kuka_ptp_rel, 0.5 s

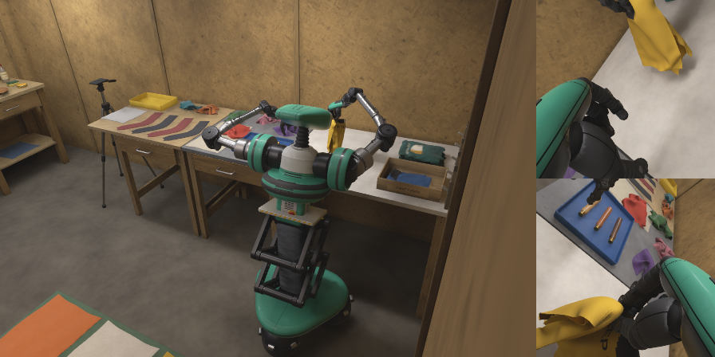R joints 117 26 -76 75 115 -73 -39, 584 16 243, 14 8 -99, 3 100 9, 0, tips 16 38 124, 21 52 126, 5 52 125, -13 47 122, -28 49 109. L joints 58 93 -16 132 102 -61 10, 448 228 200, 14 -10 -99, -81 57 -17, 33, tips 15 -13 125, 15 -80 126, 6 -43 74, -10 -40 66, -22 -39 60. Torso joints 140. Base. Camera -1395 -652 1164, 74 42 -53, 46 -89 -5

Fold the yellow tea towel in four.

R: PTP_REL {A1 -5.64, A2 3.31, A3 0.55, A4 2.68, A5 0.04, A6 2.35, A7 -1.95}
R: GRIP(0.4)
L: GRIP(33.4)
